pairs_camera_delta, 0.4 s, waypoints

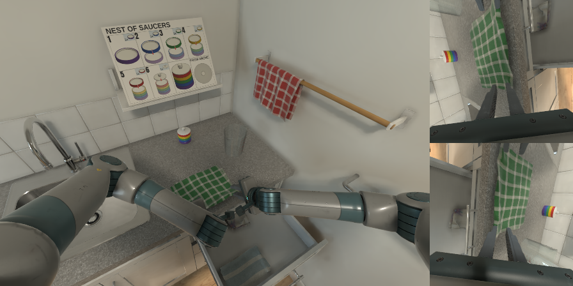R 88 206 836, -33 11 94, -32 -95 0, 24. L -91 268 768, -32 11 94, 33 94 0, 24. Base. Head 10 42. Camera 1672, 0 -74 -67

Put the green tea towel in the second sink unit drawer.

R: position x=-10 y=-26 z=-23 rotation rx=-10.9 ry=+12.6 rz=+6.4 grip=-1 | L: position x=-18 y=-55 z=+8 rotation rx=-10.4 ry=+11.7 rz=+6.5 grip=-1 | base forward=+0 left=+0 turn_left=+0.0 | head pan=-0.1 tilt=+0.0
